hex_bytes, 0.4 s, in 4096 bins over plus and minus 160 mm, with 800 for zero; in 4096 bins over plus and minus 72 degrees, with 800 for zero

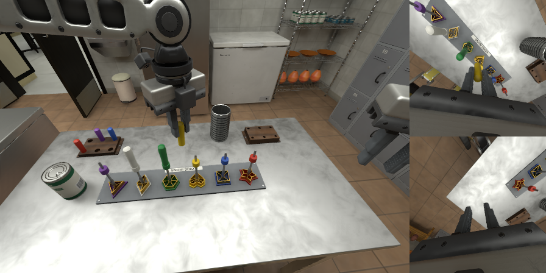R 300 223 179, 0 100 0, -90 0 44, 28. L -56 244 289, -1 100 0, 78 0 63, 17. Base. Head 3 43. Camera 454, 0 68 73, 100 0 0

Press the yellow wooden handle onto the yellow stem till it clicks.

800800800800800800BEA6A08BC849800800800FFB800800800800800
